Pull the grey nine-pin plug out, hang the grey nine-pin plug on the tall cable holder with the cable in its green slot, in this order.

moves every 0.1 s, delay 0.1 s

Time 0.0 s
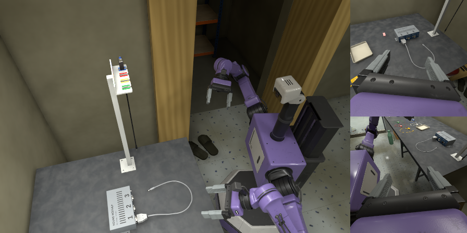C545 R551716481483546413402480508094e602741581 L523716355412546516525515596094e617756317

hold
R500498500 L500498500
R500492500e500492500 L500492500e500492500
R500484500e500484500 L500484500e500484500
R500476500e500476500 L500475500e500476500
R501469500e499471499 L501469500e498471500
R500468500e499470499 L500468500e498470500
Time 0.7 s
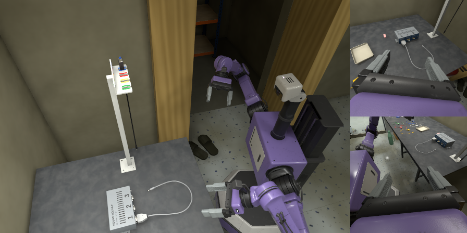C545 R551712481483546413402480508094e602737581 L523712355412546516525515596094e617751317

R500469500e499471499 L500470500e499471500
R500472500e500473500 L500472500e500472500
R500472500e500473500 L500472500e500472500
R500472500e500472500 L500472500e500472500
R500473500e500472500 L500472500e500472500
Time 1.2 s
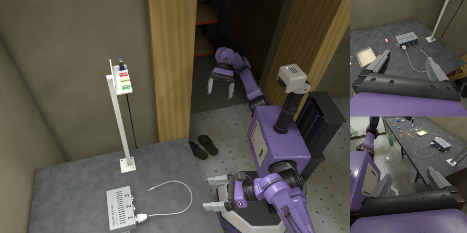C545 R551699481483546413402480508094e601725581 L523699355412546516525515596094e616739317

R500472500e500472500 L500472500e500472500
R500473500e501473500 L500473500e501473500
R500477500e501475501 L500477500e502476500
R500485500e502482502 L500485500e503483500
hold
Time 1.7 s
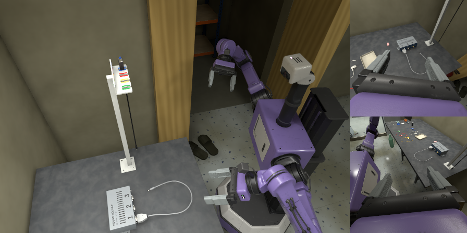C545 R551688481483546413402480508094e601714581 L523688355412546516525515596094e616728317

hold
L500499500
hold
hold
L493505501500499499500
L484511502501497497500
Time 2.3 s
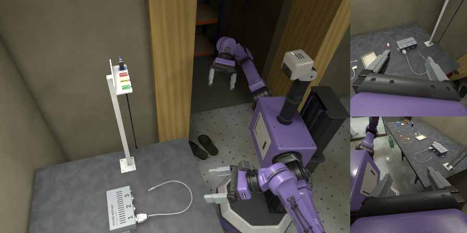C545 R551686481483546413402480508094e602711581 L523686355412546516525515596094e617726317

L473520503501495494500
L466526505502494493497
L459533505502493491500
L455537506502492490490
L452540505502491489500
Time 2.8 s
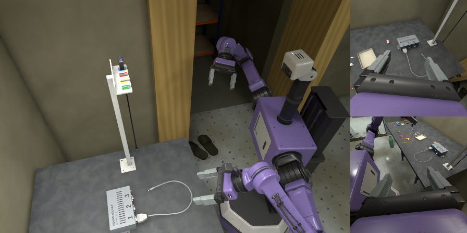C545 R551686481483546413402480508094e602711581 L513694356415552512520511597091e612722318

L451542505502490489489
L452543505503489488500
L453544504503489488488
L454544504503488487500
L455545503503488486493
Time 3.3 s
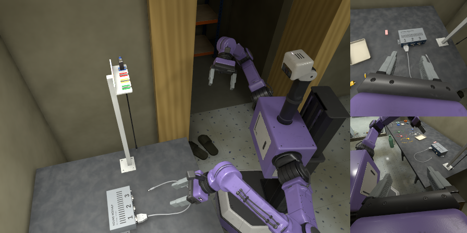C545 R551686481483546413402480508094e602711581 L493711358425566503508505600060e600715322

L457547502503487485500e456490522
L459548501503487485500
L462549501503486484500
L465548500503486484500
L472543499503487485500
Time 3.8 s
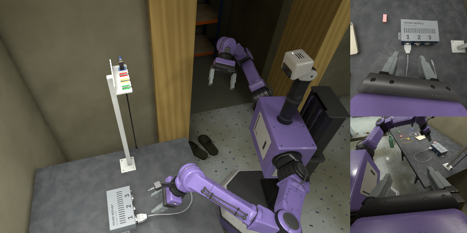C545 R551686481483546413402480508094e602711581 L475731359441580494490501600053e582710331

L478537499503489487500
L485529498503491490500
L489523498502494493500
L492516498
L495511499
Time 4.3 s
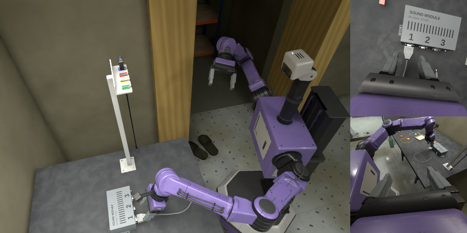C545 R551686481483546413402480508094e602711581 L466746358458590490475500597053e569710341

hold
L499502500
hold
hold
L495509499
L491518498
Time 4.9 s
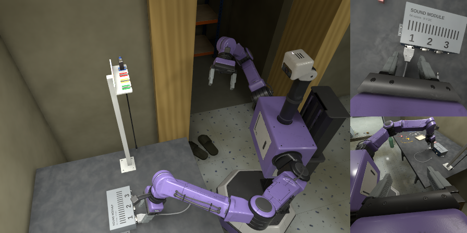C545 R551686481483546413402480508094e602711581 L464749358459591489474500597053e567711343

L488525497
L488525496
L491520497
L494514498
L497508499
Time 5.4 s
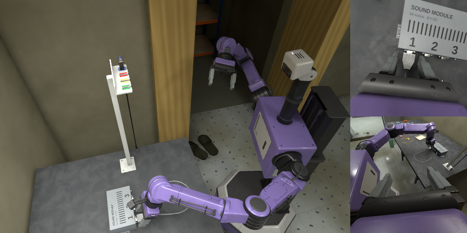C545 R551686481483546413402480508094e602711581 L460757357459591489474500597053e565715345

L498504499500500500460
L500502500500500500460
L501501500500500500460
L501501500500500500490
L501501500500500500490
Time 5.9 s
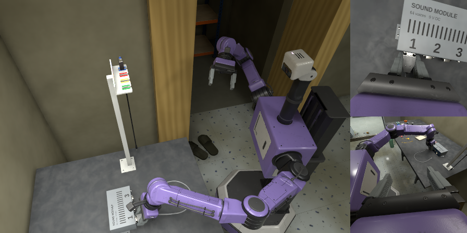C545 R551686481483546413402480508094e602711581 L460759357459591489474500597030e564715345

L501501500500500500490
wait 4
L504501501
L508501502
L513501503
L517501505
L520501506
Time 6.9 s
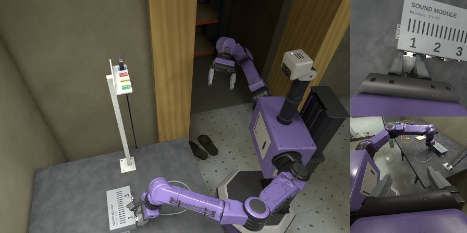C545 R550686481483546413402480508094e602711581 L460759357458590489474500597030e565715343

L517500505
L512500503
hold
hold
hold
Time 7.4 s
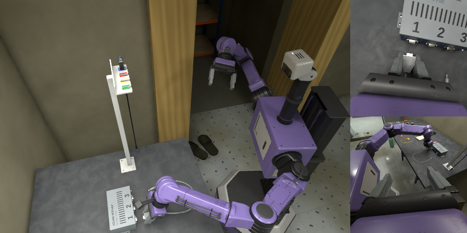C545 R551686481483546413402480508094e602711581 L467759359459590489474500597030e569715339

hold
L503492502499500502500
L505482505499500504500
L507471511497500509500
L508462516496500514500
L507453524495500518500
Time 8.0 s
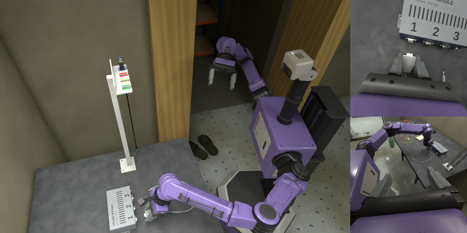C545 R551686481483546413402480508094e602711581 L468755360455589488474500597030e571714338

L507445530495500520500
L506440536495500521500
L505439538495500521500
L504439539495500520500e499484508
L503439539495500519500
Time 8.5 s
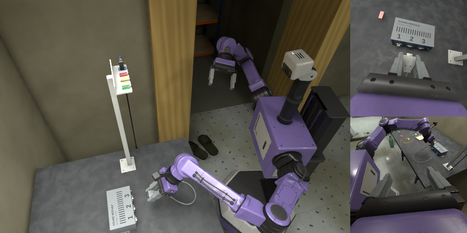C545 R551686481483546413402480508094e602711581 L471733372433572482474500597030e576708336

L503438539495500518500
L502437539495500518500
L502437539495500518500
L501436538495500518500
L501435537495500518500
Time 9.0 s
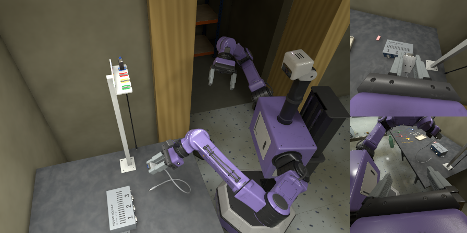C545 R551686481483546413402480508094e602711581 L472707388417550478474500597030e575699342

L500434536495500518500
L500433534495501518500
L499433533495501519500
L499432531495501519500
L498431529495500520500
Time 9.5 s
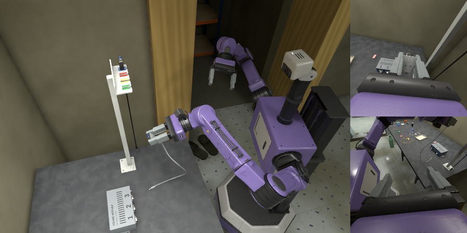C545 R551686481483546413402480508094e602711581 L472680403407526475474500597030e573689353

L498429527495500521500
L497428526495500522500
L496428523494500523500
L496429520494500524500
L495432516493500524500
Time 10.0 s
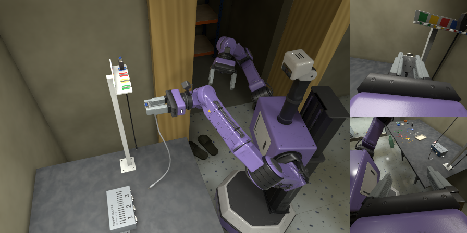C545 R551686481483546413402480508094e602711581 L470651414403497474474500597030e571682365

L494437512493501524500
L494447508493501522500
L494457504494501520500
L493467501496500514500
L491474499498500508500
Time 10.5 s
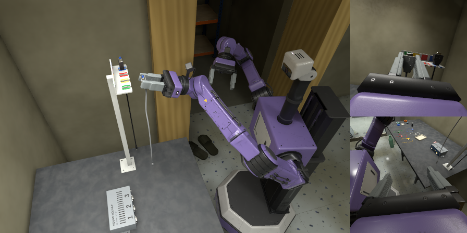C545 R551686481483546413402480508094e602711581 L468627419410464476475500597030e569680375

L491482499
L493488498
hold
L498498498
hold
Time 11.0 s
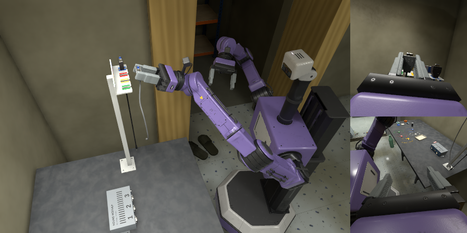C545 R551686481483546413402480508094e602711581 L465619419412458477475500597030e567681380

hold
hold
L498503499
L495507497
L492510496
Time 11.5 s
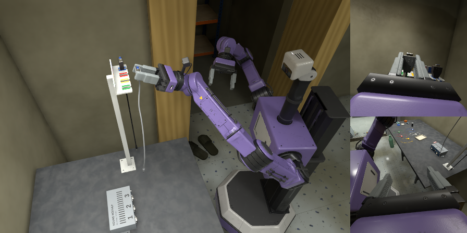C545 R551686481483546413402480508094e602711581 L465619419412458477475500597030e567681380

L490512495
L488510496
L487508496
L486505496
L486503496
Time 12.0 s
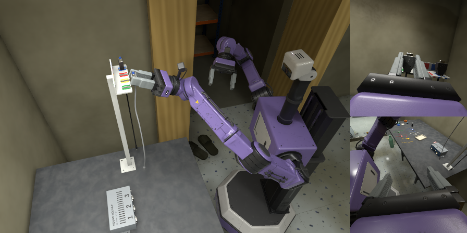C545 R551686481483546413402480508094e602711581 L460623417412458477475500597030e565683380

L486502496
L486501496
L488501497
L491501498
L494502499
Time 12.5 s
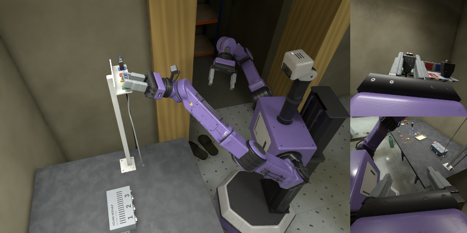C545 R551686481483546413402480508094e602711581 L454624415412458477475500597030e563685383

hold
hold
L500500500
hold
hold
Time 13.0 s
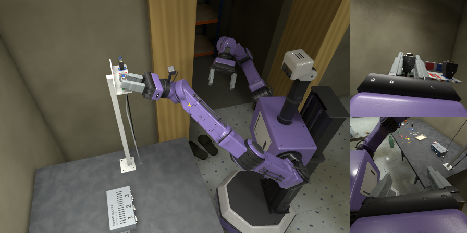C545 R551686481483546413402480508094e602711581 L453624415412458477475500597030e562686384

L500500499500500500522
hold
hold
hold
L504499501
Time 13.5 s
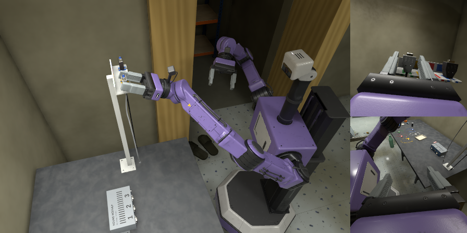C545 R551686481483546413402480508094e602711581 L453625415412458477475500597052e562686384

L510498503
L521498507e506495486
L535497510
L546498513
L552498513
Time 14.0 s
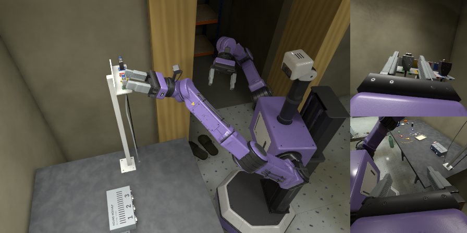C545 R551686481483546413402480508094e602711581 L458624417412458477475500597052e564684380

L549499512
L540500510
L527500507
L515500504
hold
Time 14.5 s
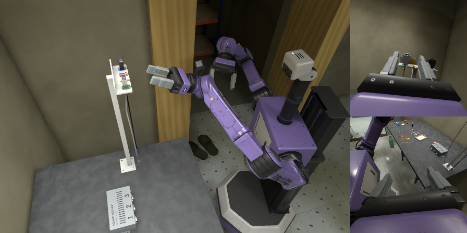C545 R551686481483546413402480508094e602711581 L477624422412457477475500597052e572679372

L502500500
hold
hold
hold
hold
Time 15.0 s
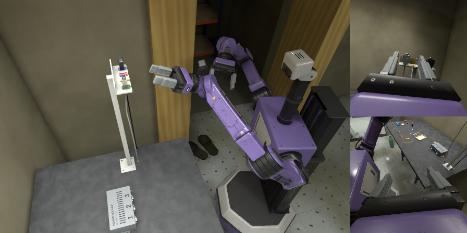C545 R551686481483546413402480508094e602711581 L478624422412458477475500597052e573678371

hold
hold
hold
hold
hold
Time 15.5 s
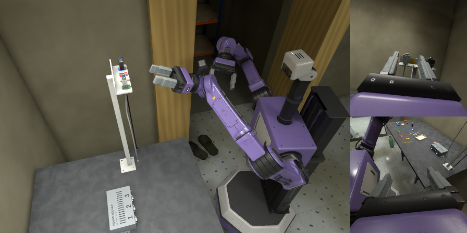C545 R551686481483546413402480508094e602711581 L478624422412458477475500597052e573678371

done
